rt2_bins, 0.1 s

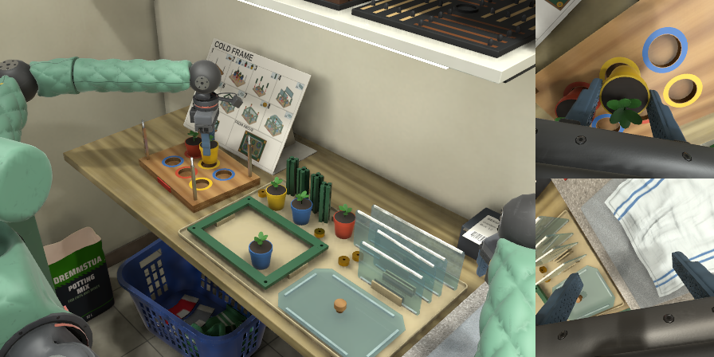R 679 -557 247, 31 14 -94, -27 -94 -23, 110. L 746 380 87, -1 -1 -100, -72 -69 1, 54. Base. Camera -43 -835 920, 53 64 -55, 77 -64 0

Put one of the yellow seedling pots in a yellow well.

0 128 128 128 128 128 128 0 128 129 128 128 128 128 137 128 128 128
